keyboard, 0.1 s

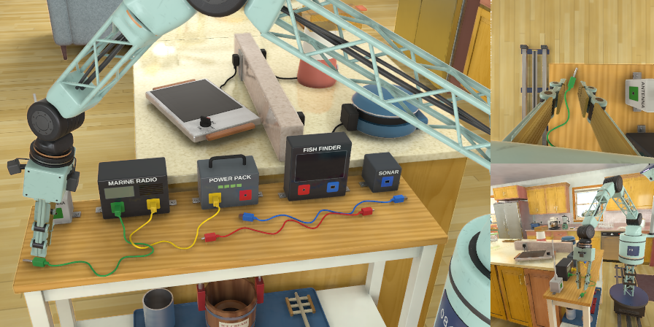R -467 846 1011, -26 97 -2, -5 0 100, 30. Base. Camera 916, 1 53 85, 100 -1 0

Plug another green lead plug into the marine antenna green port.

> a1 f8 s1 e4
